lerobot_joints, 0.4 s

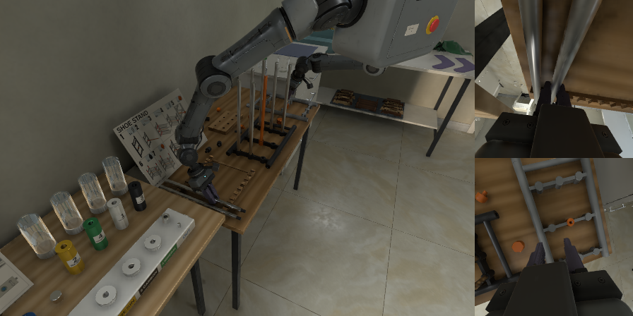R joints 23 14 -25 64 -21 -59 18, 596 -218 138, 36 -5 -93, 38 -90 19, 40. L joints 42 47 -116 45 -47 31 125, 201 499 30, -43 -26 -86, 50 -87 0, 15. Torso joints 624. Base. Camera -514 846 862, 66 -42 -62, -54 -84 0
{"right_j1.pos": 22.6, "right_j2.pos": 13.7, "right_j3.pos": -25.2, "right_j4.pos": 63.8, "right_j5.pos": -20.7, "right_j6.pos": -58.6, "right_j7.pos": 17.8, "right_grip.pos": 42, "left_j1.pos": 42.1, "left_j2.pos": 47.3, "left_j3.pos": -116.0, "left_j4.pos": 44.9, "left_j5.pos": -46.7, "left_j6.pos": 31.2, "left_j7.pos": 124.7, "left_grip.pos": 16, "t1.pos": 624.1, "forward.pos": 0.0, "left.pos": 0.0, "turn_left.pos": 0.0}

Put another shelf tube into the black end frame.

{"right_j1.pos": 22.6, "right_j2.pos": 13.7, "right_j3.pos": -25.2, "right_j4.pos": 63.7, "right_j5.pos": -20.7, "right_j6.pos": -58.6, "right_j7.pos": 17.8, "right_grip.pos": 42, "left_j1.pos": 50.1, "left_j2.pos": 62.3, "left_j3.pos": -113.8, "left_j4.pos": 69.6, "left_j5.pos": -47.8, "left_j6.pos": 21.8, "left_j7.pos": 121.4, "left_grip.pos": 0, "t1.pos": 624.2, "forward.pos": 0.0, "left.pos": 0.1, "turn_left.pos": 0.0}
